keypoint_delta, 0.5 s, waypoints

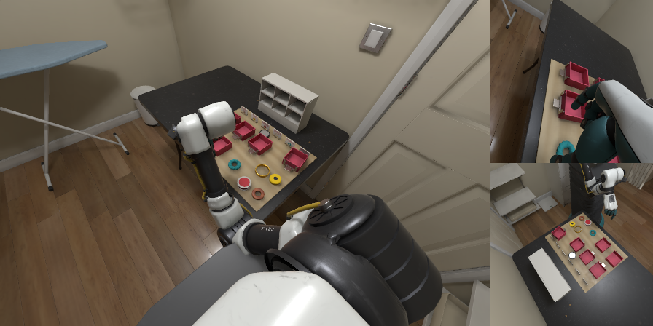R -103 454 416, 0 100 0, -39 0 92, 48, tips 15 3 124, 15 90 125, 6 43 74, -10 40 66, -21 39 59. Base. Head -40 49. Camera 1387, 4 79 61, 100 -5 0

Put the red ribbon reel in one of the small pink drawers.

R520516496499500499499500499t500500500i500500500m500500500r500500500l500500500 B501503498
